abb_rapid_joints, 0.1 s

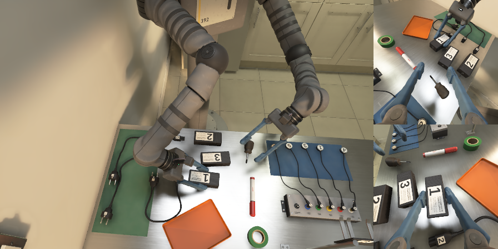R joints 90 -14 118 86 -21 -116 82, 620 -298 22, 37 61 -70, 85 -53 -1, 49. L joints 53 10 -45 76 -130 85 -66, 616 -105 88, 8 -76 -65, -99 -11 1, 64. Camera 854 -462 814, -50 22 -84, 41 91 0
T_ROB_R: MoveAbsJ [90.3,-13.9,118.0,85.7,-20.9,-115.7,82.0], vmax, fine, tool0;
T_ROB_R: g_MoveTo 48.8;
T_ROB_L: MoveAbsJ [52.6,10.0,-44.7,76.1,-129.5,84.7,-66.0], vmax, fine, tool0;
T_ROB_L: g_MoveTo 64.4;

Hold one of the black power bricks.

T_ROB_R: MoveAbsJ [93.6,-14.0,117.5,85.5,-23.3,-118.2,83.8], vmax, fine, tool0;
T_ROB_R: g_MoveTo 39.0;
